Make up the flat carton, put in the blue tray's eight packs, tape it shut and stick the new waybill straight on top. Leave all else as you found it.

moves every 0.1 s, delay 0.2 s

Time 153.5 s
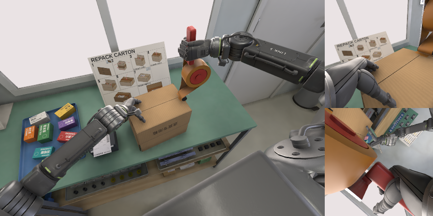C553 R511582382436515576425509435009t496502603i514524572m505524568r493519565l484525567e600562305 L472636349547586520523509403081t517510604i517412605m504411606r492408601l476413586e410602258 E474553

R500499498500500498500
hold
Rt499502500
hold
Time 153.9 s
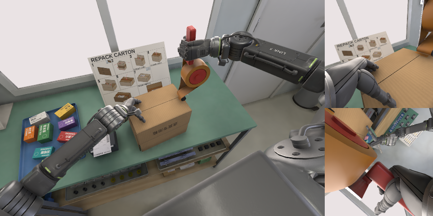C553 R511582382436514576425509435007t493504603i514524572m505524568r493519565l484525567e600562305 L472636349547586520523509403081t517510604i517412605m504411606r492408601l476413586e410602258 E474553

R502500500499499500500
R508501504498497504500
R514502508497495507500t500503500
R519503511497494510500
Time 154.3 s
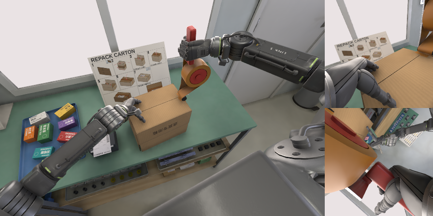C553 R511582382436515575425509435008t492503603i514524572m505524568r493519565l484525567e600562305 L472636349547586520523509403081t517510604i517412605m504411606r492408601l476413586e410602258 E474553

R520503511498493510500e493510505
R517506509498494509500
R512507506499495506500
R505509502500497502500
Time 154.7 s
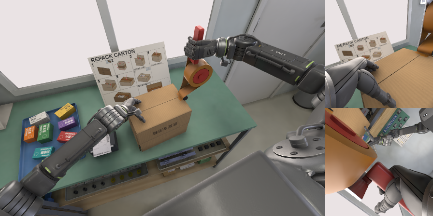C553 R517583385430509570429499429006t493505603i514524572m505524568r493519565l484525567e598565306 L472636349547586520524509403081t517510604i517412605m504411606r492408601l476413586e410602258 E474553

R499508499500499498500
R495506497501500497500
R491502495
R485500492501500497500
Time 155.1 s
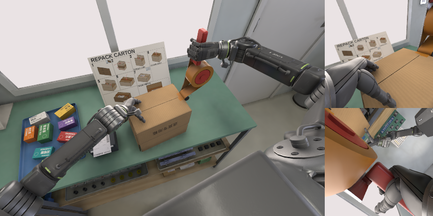C553 R519586386427507568432498427006t493505602i514524572m505524568r493519565l484525567e596568307 L472636349547586520524509403081t517510603i517412605m504411606r492408601l476413586e409602258 E474553

R479499489501500497500
R474498486501500496500
R472498485501500496500
R471498485501500497500t501504501
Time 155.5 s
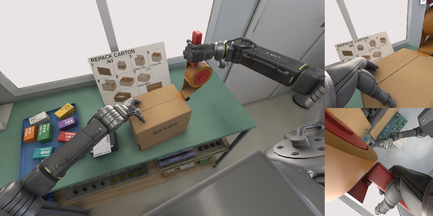C553 R514586384427508568432502427008t492503602i514524572m505523568r493519565l484525567e596567307 L472636349547586520524509403081t516510603i517412605m504411606r492408601l476413586e409602258 E474553

R471498485500501498500t502505501
R470498485500501498500t503504501
R470498484500501499500t503505502
R469499484500500500500
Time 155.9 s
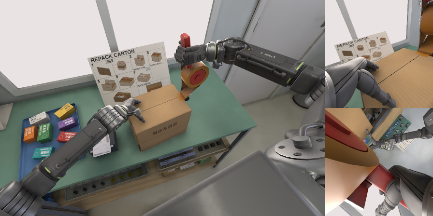C553 R506586380428511568432508427010t491501601i514524572m505523568r493519565l484526568e596567308 L472636349547586520524509403081t516510603i517412605m504411606r492408601l476413586e409602258 E474553

R468499484499500501500 L500506499
R468499484499500501500 Lt496499500
R470497486498500502500
R477492489
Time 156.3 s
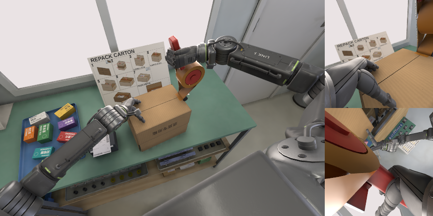C553 R498586376429514569433516427013t490497600i514524572m505523568r493519566l484527568e595566309 L471636349547586520524509403081t516511603i517412605m504411606r491407601l476413586e409602258 E474553

R487492495t503506502
R495493499498501504500t501502501
Rt498499500
Rt495500499
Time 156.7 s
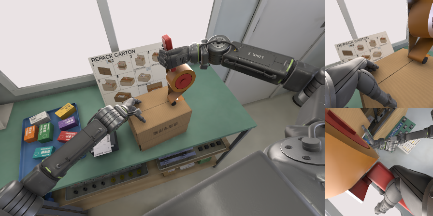C553 R492583373429514569433513427007t493504603i514524572m505524568r493519565l484526567e594566311 L472636349547586520524509403081t518511603i517412605m504411605r492407601l476413586e410602258 E474553

hold
R500498498500500500500
Rt500505501
R500499499t501504501
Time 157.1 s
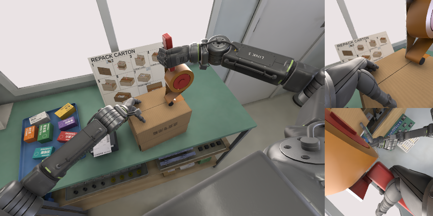C553 R492583373429513569432512428011t489500601i514524572m505524568r493519565l484526567e594566311 L472636349547586520524509403081t517511603i517412605m504411605r492407601l476413586e410602258 E474553

L501504499t496494502i500504501m499507500r498511502l500506503
L501494499t496482504i500510502m500510500r498514501l500507504
L501481499t497466504i500517503m500514500
L502472498502501501500t499452499i500521501m500514500
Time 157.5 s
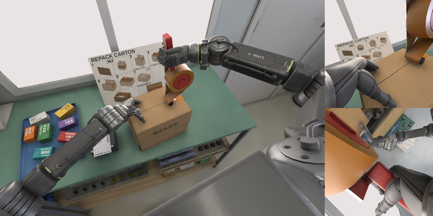C553 R492583373429512569432512428009t491502602i514524572m505524568r493519565l484526567e594567311 L472636349547586520524509403081t517511603i517416606m504413605r492408601l477417588e410602258 E474553

L504467496505502502500t501461495i500516499m500510499r499505501l500501501e493490505
L509474494510505504500t501473492i500514496m500510499r500504500l500503501
L514482492515507506500t498506499i501508497m500518500r500525500l500520503
L517489493517509507500m500516501l500523501
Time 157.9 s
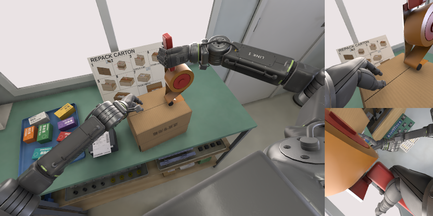C553 R492583372429513569432512428009t491502602i514524572m505524568r493519565l484526567e594566310 L473628348546586521523512403016t515464604i517441608m504429605r490422602l477421590e409601258 E474553

R500499498500500498500 L513494494513507505500t498514503m500512500l500516500
L507497496508504503500i500501500r500507500
Ll500502499
L500499498r500501500
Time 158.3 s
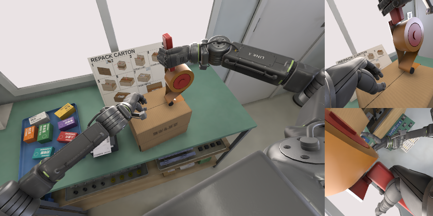C553 R492583372429513569432512428009t491502602i514524572m505524568r493519565l484526567e594566310 L477624347542585531513528405014t513473604i518447606m504446605r490445602l477443592e408601257 E474553

Ll500502500
hold
L503499498503502501500
R499499499 L507498498507504503500
L512497496512506505500
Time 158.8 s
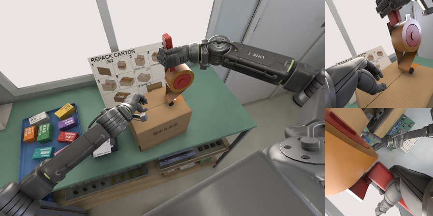C553 R492583372429513569432513428009t491502602i514524572m505524568r493519565l484526567e594566310 L478624347542585533512531406014t513474604i518447606m504447605r490447602l477445592e409602257 E474553

L515495495516508507500
L518494493519509508500
L519494492520510509500
L519496492521510509500
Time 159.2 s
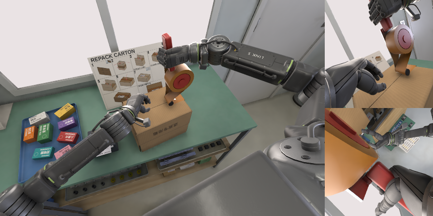C553 R492583373429513569432513428009t491502602i514524572m505524568r493519565l484526567e593566310 L481623347540582540504542409014t513474604i518447606m504447605r490447602l477445592e410604255 E474553

L519499493521510509500
L519502493520510508500
L519503493520510508500
L519504492520511508500
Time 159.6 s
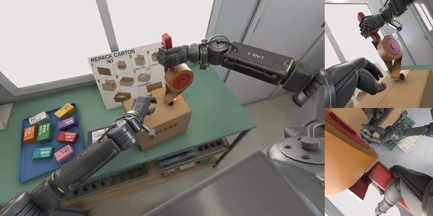C553 R492583373429513569432513428009t491502602i514524572m505524568r493519565l484526567e593566311 L487622345537575554490561422014t513474604i518447606m504447605r490447602l477445592e413608252 E474553

L519506492520510508500
L515515493517509507500
L511526495513506505500
L506532496507504503500
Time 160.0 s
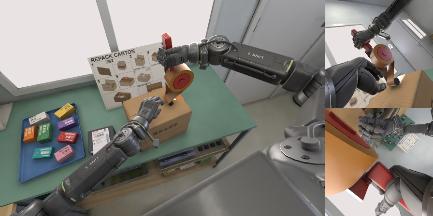C553 R492583373429513569432513428009t491502602i514524572m505524568r493519565l484526567e593566311 L494624344538565566475576440014t513474604i518447606m504447605r490447602l477445592e420615246 E474553

L503532497
L501525497
L500517498
L499510498
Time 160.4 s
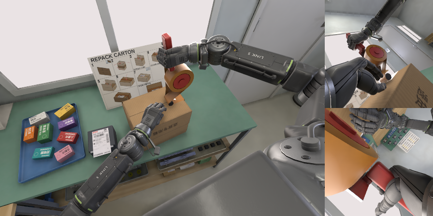C553 R491583373429513569432513428009t491502602i514524572m505524568r493519565l484526567e593566311 L496633344539562569470579446014t513474604i518447606m504447605r490447602l477445592e428620240 E474553

R500499498 L499506499t500505501
Lt500509502
Lt500512503
Lt500514504
